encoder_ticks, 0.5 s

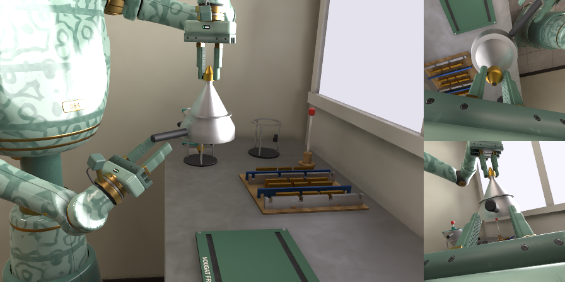R joints 4 2 -31 65 -60 81 20, 337 58 232, 24 83 51, 96 -28 0, 50. L joints 68 45 -60 119 136 -141 -137, 379 200 383, 1 0 -100, -98 -18 -1, 27. Torso joints 555. Base. Camera 827 -551 473, -48 83 -28, 86 51 3
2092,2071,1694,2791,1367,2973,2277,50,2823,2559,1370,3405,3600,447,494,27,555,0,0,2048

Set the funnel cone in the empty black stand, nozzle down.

2110,2006,1694,2812,1340,2890,2338,50,2826,2559,1370,3405,3603,447,495,0,555,0,0,2048
